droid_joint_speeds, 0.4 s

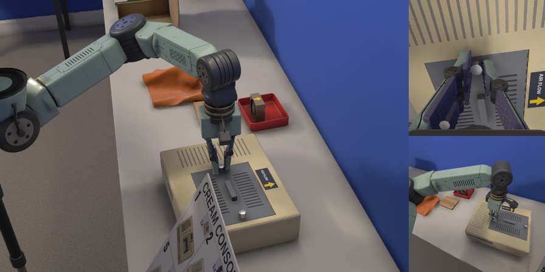R joints -29 104 77 100 74 100 24, 678 -190 881, 0 0 -100, 99 -12 0, 14. Torso joints 542. Camera 436 -1158 1706, 17 78 -60, 97 -24 -4

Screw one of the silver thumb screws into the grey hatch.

[-0.01, -0.01, -0.01, 0.00, 0.00, 0.00, 2.24, 0.93, -0.002]
